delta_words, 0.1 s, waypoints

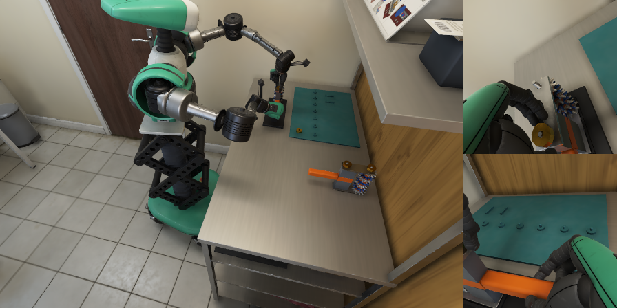R 225 726 1032, 15 69 71, 98 1 -22, 9, tips 15 30 124, 15 63 125, 7 45 63, -10 42 56, -22 42 51. L 247 654 1130, 0 100 -2, -1 -2 -100, 36, tips 15 -21 125, 24 -72 125, 7 -72 125, -10 -41 66, -22 -39 60. Base. Camera 815, -1 71 70, 100 1 0

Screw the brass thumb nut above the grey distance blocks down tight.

R left 1 up 1 close 9t501517495i503484495m500500500r500500500l500500500 L left 1 ccw 27 tipleft 1 open 1t500500500i500500500m500500500l500500500 B500500500
